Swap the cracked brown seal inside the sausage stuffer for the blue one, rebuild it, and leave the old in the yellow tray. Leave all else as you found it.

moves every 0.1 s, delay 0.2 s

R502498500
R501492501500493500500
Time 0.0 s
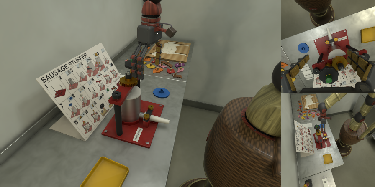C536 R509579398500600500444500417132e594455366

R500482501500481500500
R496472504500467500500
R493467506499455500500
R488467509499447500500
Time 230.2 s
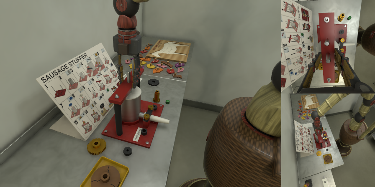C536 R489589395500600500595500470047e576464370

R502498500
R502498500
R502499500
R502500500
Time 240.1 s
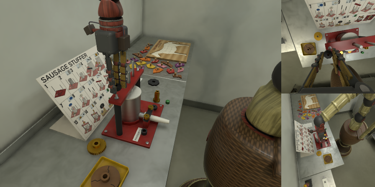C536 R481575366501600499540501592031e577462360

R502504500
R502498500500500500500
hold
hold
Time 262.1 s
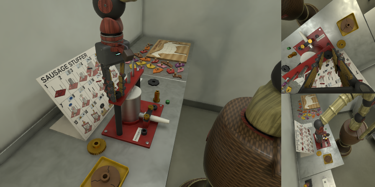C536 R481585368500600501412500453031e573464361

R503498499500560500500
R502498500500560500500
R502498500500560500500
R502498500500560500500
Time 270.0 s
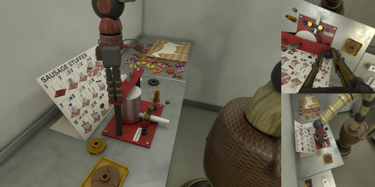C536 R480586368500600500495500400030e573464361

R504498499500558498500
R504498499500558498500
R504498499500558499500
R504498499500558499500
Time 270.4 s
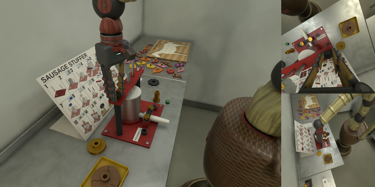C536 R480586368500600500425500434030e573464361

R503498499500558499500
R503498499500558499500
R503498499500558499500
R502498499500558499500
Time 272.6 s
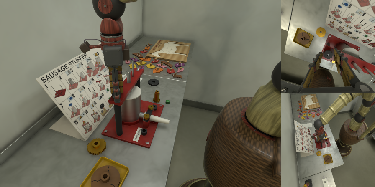C536 R481586368500600500487500599043e572464361

R502498500499440500500
R502498501499437500500
R502498500499436500500
R502498500499436500500
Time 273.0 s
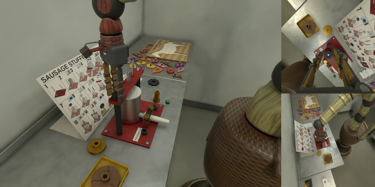C536 R481586368501600500425501566043e572464361

R502498500499436501500
R502499500499436501500
R502498500499436500500
R502498500500436500500
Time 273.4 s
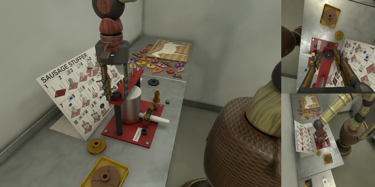C536 R481586368500600499402500482043e572464361

R501498500499436500500
R501499500499436500500
R501498501499436500500
R502498501499438501500
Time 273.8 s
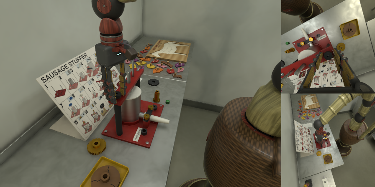C536 R481586368501600499443500418043e572464361

R502498500500456501500
R502499500500480500500
hold
hold
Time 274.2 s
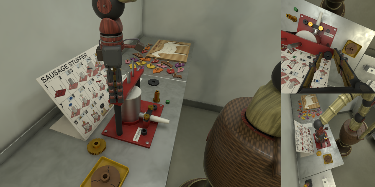C536 R481586368501600500513500401043e572465361

hold
R502498500500500500477
hold
hold
hold
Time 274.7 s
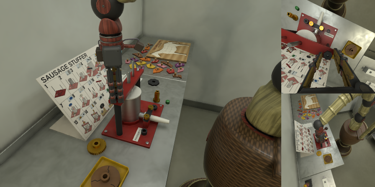C536 R481586368501600500513500401043e572465361

R502498501
hold
R502498499
hold
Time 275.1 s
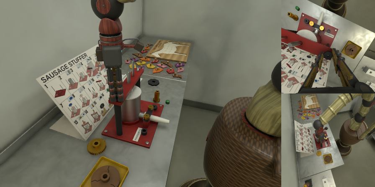C536 R481586368501600500513500401031e572465361

hold
hold
R502498499500505501500
R502498499500515501500
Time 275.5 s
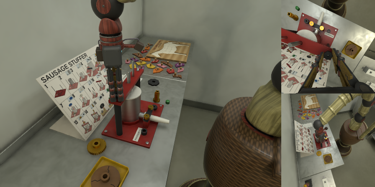C536 R481586368501600500513500401031e572465361

R502498499500525500500
R502498499500530500500
R502498499500530500500
R502498499501530500500
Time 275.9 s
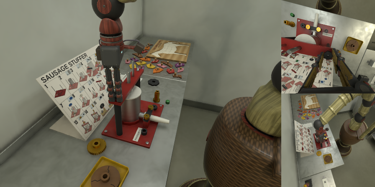C536 R481586368501600500484500401030e572464361

R502498500501530500500
R502498500501531500500
R502498500500531500500
R502498500500530500500
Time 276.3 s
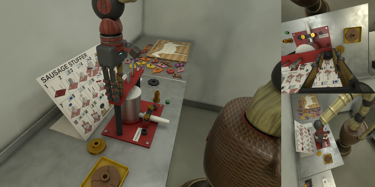C536 R481586368501600500450500413030e572464361

R502498500500530500500
R502498500500530500500
R502498500501530500500
R502498500501530499500
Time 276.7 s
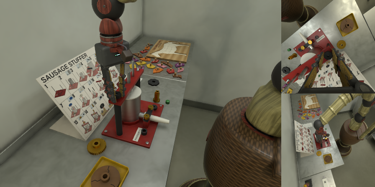C536 R481586368501600500419500441030e572464361

R503498501501530499500
R503498501500530500500
R503498501500530499500
R503498501500530499500
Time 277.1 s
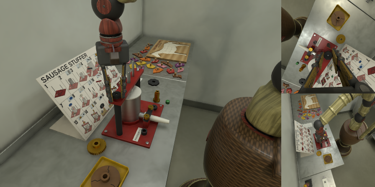C536 R481586368501600500401501484030e572464361

R503498501501530500500
R503498501501530499500
R504498501500527499500
R504498501500521499500
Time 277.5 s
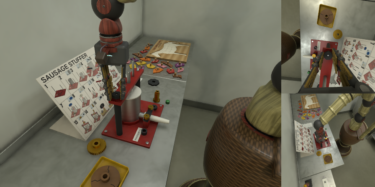C536 R480586368501600500403501525030e572464361

R504498501500515499500
R502498500500499500500
hold
R502498500
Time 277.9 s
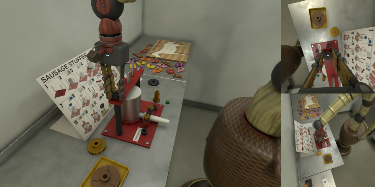C536 R480586368500600500409500542030e572464361

hold
hold
R502498500500499500522
hold
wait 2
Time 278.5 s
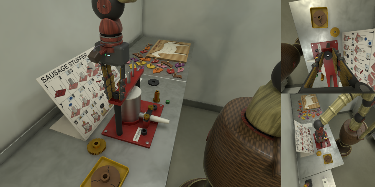C536 R480586368500600500408500539030e572465361

hold
hold
R501498501
R501489501500499500500
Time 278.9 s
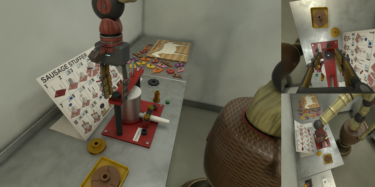C536 R481586368500600500408500539052e572465361

R502477501500496500500
R505464503500486501500
R510459508500473500500
R518467518500463500500
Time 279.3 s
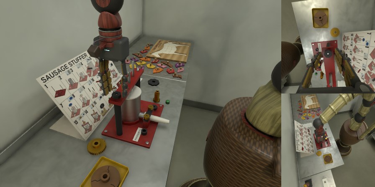C536 R481581368500600500406500535052e573464361

R526483527499458500500
R531502532499454499500
R532513533500449499500
R531521531501446500500
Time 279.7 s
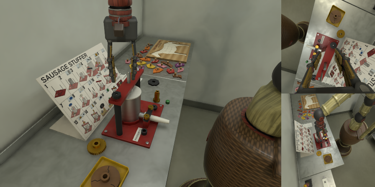C536 R488570376499600499401499484052e583459362

R530523528500445500500
R528524526500446500500
R527525526501446500500
R525527525501445500500
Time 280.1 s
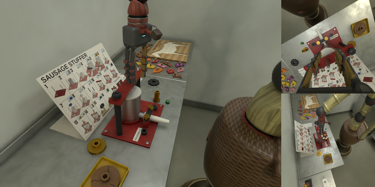C536 R500579388500600499439499421052e588458365

R525529524501445500500
R523532523500446500500
R523534522500446500500
R521538521500446500500
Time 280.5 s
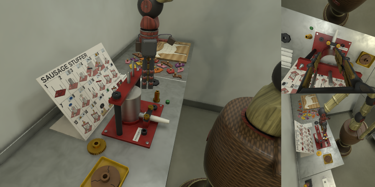C536 R511593399500600500520500402052e588460369

R520543519501446501500
R516547515501449501500
R512547510501455501500
R507541506501468500500
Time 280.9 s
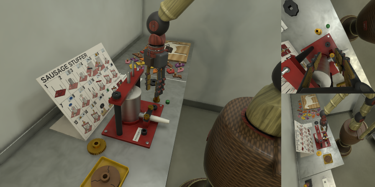C536 R518611407500600500581500442052e583465375

R504530502501482500500
R501516500501492501500
R502505499
hold
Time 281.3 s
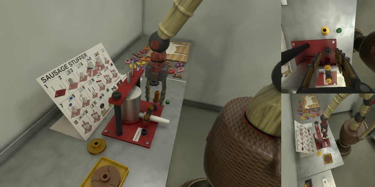C536 R519624409501600500595499469052e576470379

hold
R501499501
hold
hold
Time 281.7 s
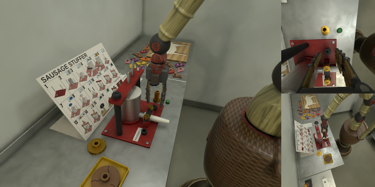C536 R520624409500600501595501470052e576471380

R501499500
R501499500
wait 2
R501507500499501500500
R501516500499501499500
R501521500
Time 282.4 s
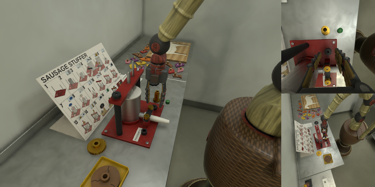C536 R519625409500600501595501470052e575472380

R500518500
R501510499
hold
hold
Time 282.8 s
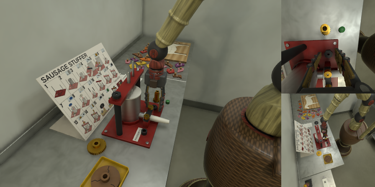C536 R519633409501600499595499469052e569476383

hold
hold
R501499501500501501470
hold
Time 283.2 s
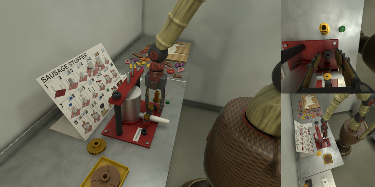C536 R519633408501600500595499469052e570476383

R502499500500500500500
R501498500
hold
hold
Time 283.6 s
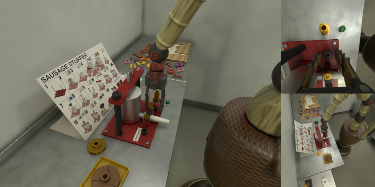C536 R519633408500600500595500469052e570476383

hold
hold
hold
hold
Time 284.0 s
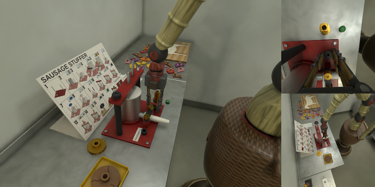C536 R519633408501600500595499469031e570476383

hold
hold
R501492500500499500500
R501479500500497501500
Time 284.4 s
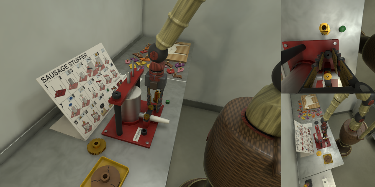C536 R519633408500600500595499469030e570476383

R501463501500492501500
R501450501500485500500
R500443501499478499500
R498439502499474499500
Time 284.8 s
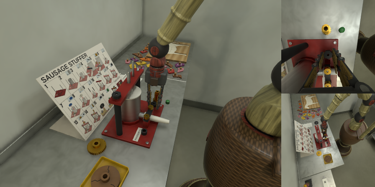C536 R519624409499600500597501476030e578469379

R495440504499471500500
R493440507500469500500
R487444511500469499500
R480450515500470499500
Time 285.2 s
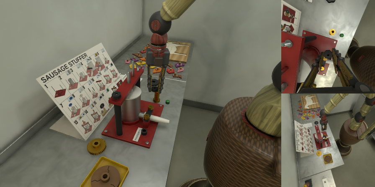C536 R517600409499600500599501513030e589461373

R473457520499471499500
R469460524499473500500
R470469524499477500500
R474483520500482500500
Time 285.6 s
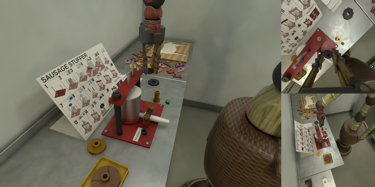C536 R510582414500600500588500548030e589459373

R482501513500488501500
R491514507501492501500
R499517503501495501500
hold
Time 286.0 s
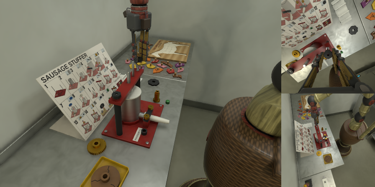C536 R498576423501600499572500570030e581462378

R502501500
hold
hold
hold
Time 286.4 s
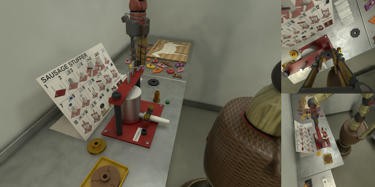C536 R498580423500600500569500572030e581462378

R501500500
R502502500
R503503499
R503504500
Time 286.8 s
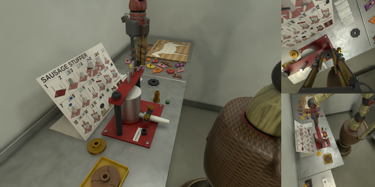C536 R498580423500600500569500572030e580463378

R502504500
R501504500
R501504500
R502504500
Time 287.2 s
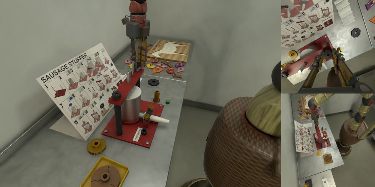C536 R499583423500600500569500572030e580463379

R502503500
hold
R501498500
hold
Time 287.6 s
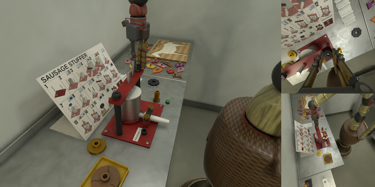C536 R499584423500600500569500572030e579464379

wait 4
R501498501500523500500
R501498501500546500500
R501498501500558500500
R501498501500559500500
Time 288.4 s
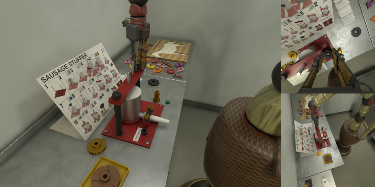C536 R499584423500600500582500557030e579464379

R501498501501559500500
R502498501501559500500
R502498501501559500500
R502498501501559500500
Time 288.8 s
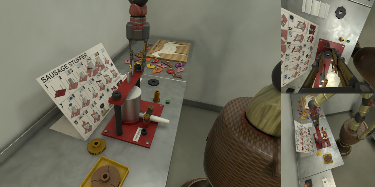C536 R498584423500600500598500478030e579464379

R503498501501559500500
R503498501501559500500
R503498500501559499500
R503498500501559499500
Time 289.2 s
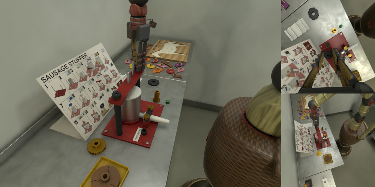C536 R498584423499600500550500413030e580463379

R503498500501559499500
R503499500501559499500
R503499499501559499500
R503499499501559499500
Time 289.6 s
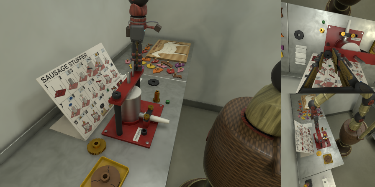C536 R498584423499600500470500405030e580463379

R503499499500559499500
R503499499500559499500
R503499498500559499500
R503499498500559499500
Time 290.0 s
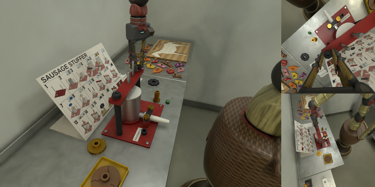C536 R498584423499600500414500448030e580463379

R502499498500559499500
R502499498500559499500
R502499498500559499500
R501499498500559499500
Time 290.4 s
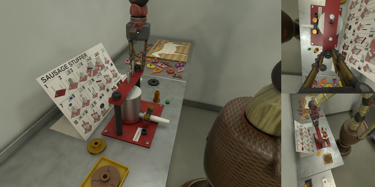C536 R499584423500600501408499538030e579464379

R501499498500559499500
R501499498500559499500
R501499499500559499500
R500499499500555500500
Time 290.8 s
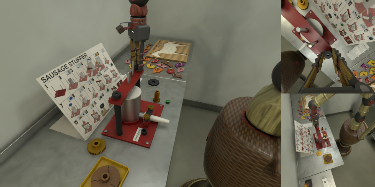C536 R499584423500600501465499594030e579464379

R500499499500536500500
hold
hold
R500499500500500500500
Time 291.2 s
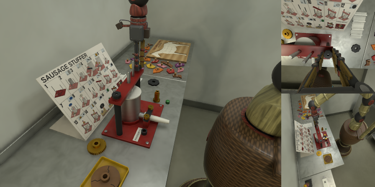C536 R499585423500600500527500596030e579464379

hold
hold
R501498500
hold
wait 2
